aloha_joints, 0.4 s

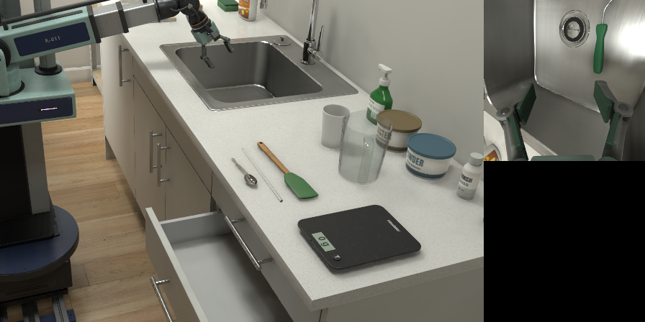R joints -82 103 70 82 0 -71 75, 153 708 308, 7 52 -85, 14 -85 -51, 75. Torso joints 498. Camera 1991 -80 1108, -77 38 -51, 40 91 7
[-1.425, 1.793, 0.070, 0.082, 0.005, -1.240, 1.301, 0.78, 0.498]

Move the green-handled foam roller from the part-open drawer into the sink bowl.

[-1.425, 1.830, 0.054, 0.066, 0.001, -1.156, 1.300, 0.78, 0.498]
